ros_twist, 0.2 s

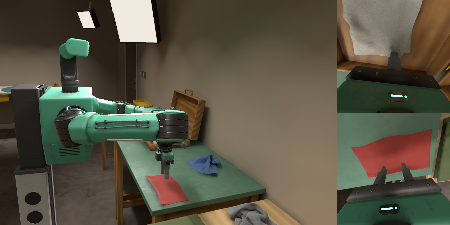R 470 -154 77, 0 0 -100, 3 -100 0, 44. L 661 385 23, -1 0 -100, 100 7 -1, 0. Base. Camera 150 -1209 648, 29 93 -24, 96 -29 3

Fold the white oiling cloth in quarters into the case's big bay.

right_twist: {linear: {x: 0.000, y: 0.000, z: 0.000}, angular: {x: 0.00, y: 0.00, z: 0.00}}
right_gripper: {position: 0.044}
left_twist: {linear: {x: 0.007, y: 0.002, z: 0.000}, angular: {x: 0.00, y: 0.00, z: 0.00}}
left_gripper: {position: 0.000}
cmd_vel: {linear: {x: 0.000, y: 0.000}, angular: {z: 0.00}}
